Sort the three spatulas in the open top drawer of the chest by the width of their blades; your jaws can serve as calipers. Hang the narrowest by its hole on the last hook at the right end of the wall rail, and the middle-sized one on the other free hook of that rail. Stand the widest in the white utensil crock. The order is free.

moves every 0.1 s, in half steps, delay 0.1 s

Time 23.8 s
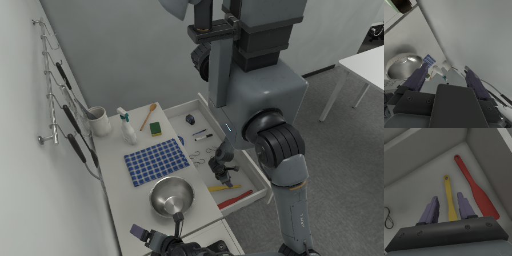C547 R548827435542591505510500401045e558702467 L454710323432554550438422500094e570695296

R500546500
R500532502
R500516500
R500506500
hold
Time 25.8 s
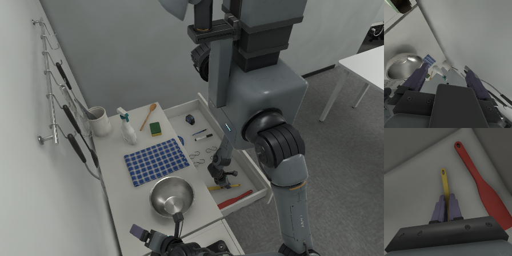C547 R548831435542591504510500401011e556703466 L454710323432554550438422500094e570694296

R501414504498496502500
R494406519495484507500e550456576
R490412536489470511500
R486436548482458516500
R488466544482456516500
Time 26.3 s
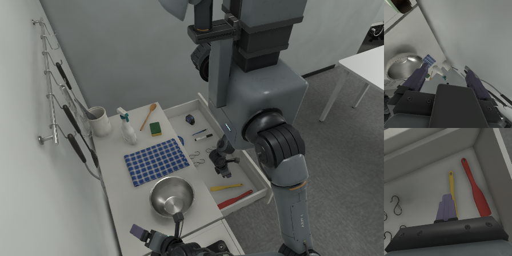C547 R546809441533594504530494405000e567691486 L454710324432554550438422500094e570695296

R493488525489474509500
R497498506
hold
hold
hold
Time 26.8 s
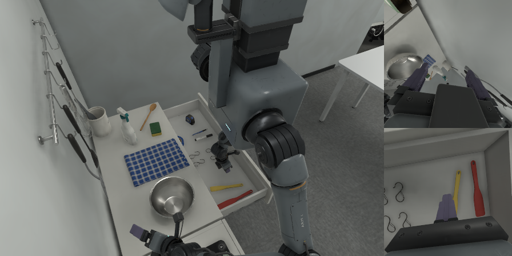C547 R545807444529596503541491409000e567689492 L454710323432554550438422500094e570695296

R509506489501508496540
R517512478505518491540
R526514468510526487540
R532514466516532486540
R528508470517528488540
